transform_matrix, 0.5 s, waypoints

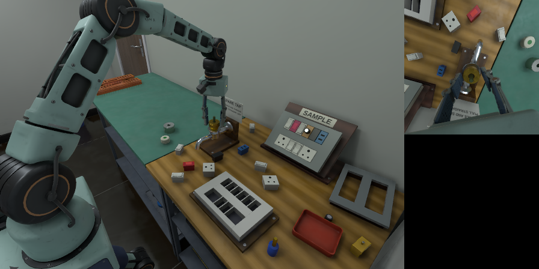R 597 176 132, 0 0 -100, -57 82 0, 54. Base. Camera 130 -399 560, 48 68 -55, 80 -60 -4
matrix: -0.823 -0.568 0.001 0.597 -0.568 0.823 0.000 0.176 -0.001 0.000 -1.000 0.132; gripper: 0.054
base: 0.000 0.000 0.000

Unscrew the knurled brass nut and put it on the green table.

matrix: -0.865 -0.502 0.001 0.597 -0.502 0.865 0.000 0.176 -0.002 0.000 -1.000 0.132; gripper: 0.014
